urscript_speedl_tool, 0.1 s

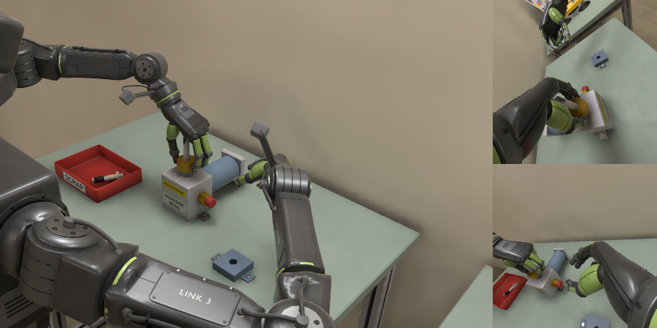R 29 578 920, -62 57 53, 65 0 76, 32, tips 15 23 124, 23 70 125, 7 70 125, -10 40 66, -21 39 60. L -104 627 1047, 1 100 1, -87 0 49, 36, tips 18 -21 124, 25 -72 125, 7 -72 125, -10 -42 56, -22 -42 51. Base. Camera 755, 2 51 86, 100 -5 0

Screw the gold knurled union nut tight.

speedl(in_tool([0.000, 0.000, 0.000, 0.00, 0.00, 0.00]), a=5) # right
rq_move(171) # right
set_thumb([0.000, 0.000, 0.000]) # right
set_index([0.000, 0.000, 0.000]) # right
set_middle([0.000, 0.000, 0.000]) # right
set_ring([0.000, 0.000, 0.000]) # right
set_little([0.000, 0.000, 0.000]) # right
speedl(in_tool([0.002, 0.000, 0.005, -0.01, 0.00, 0.49]), a=5) # left
rq_move(199) # left
set_thumb([0.000, 0.000, 0.000]) # left
set_index([0.000, 0.000, 0.000]) # left
set_middle([0.000, 0.000, 0.000]) # left
set_ring([0.000, 0.000, 0.000]) # left
set_little([0.000, 0.000, 0.000]) # left
set_base([0.000, 0.000, 0.00])
